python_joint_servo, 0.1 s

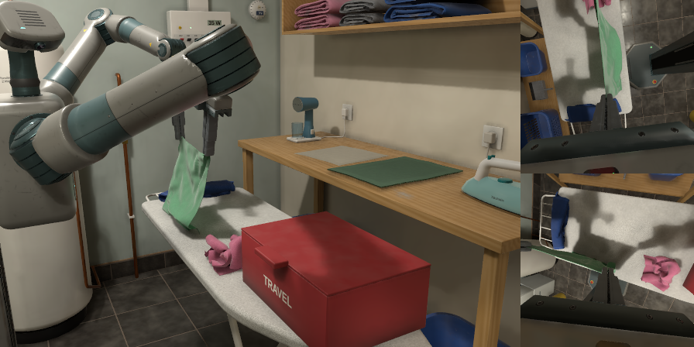R joints 123 44 -100 122 -58 75 70, 464 -126 1117, -1 26 -96, 9 -96 -26, 2. L joints 141 33 -122 120 -49 65 -23, 466 123 1118, -1 -14 -99, -100 0 1, 2. Torso joints 663. Base. Camera 38 -1261 1369, 44 86 -25, 89 -46 -2
right.servo_j([2.154, 0.764, -1.741, 2.122, -1.018, 1.306, 1.223])
right.gripper.move(0.002)
left.servo_j([2.465, 0.585, -2.137, 2.092, -0.859, 1.139, -0.406])
left.gripper.move(0.002)
torso.move(0.663)
base.move(0.000, 0.000, 0.000)

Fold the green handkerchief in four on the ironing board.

right.servo_j([2.114, 0.750, -1.756, 2.075, -1.060, 1.297, 1.186])
right.gripper.move(0.000)
left.servo_j([2.417, 0.571, -2.151, 2.045, -0.894, 1.129, -0.433])
left.gripper.move(0.000)
